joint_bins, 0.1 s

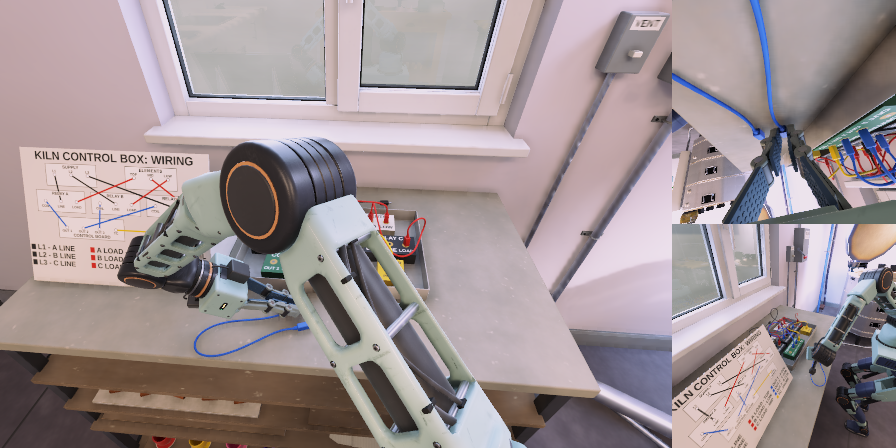R joints -41 49 23 88 -51 89 -28, 415 270 29, 27 -70 -66, 93 36 0, 11. Torso joints 241. Base. Camera 6 143 588, 77 6 -63, 8 -100 0

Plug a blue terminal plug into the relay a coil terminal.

129 122 128 128 131 130 131 0 128 128 128 128
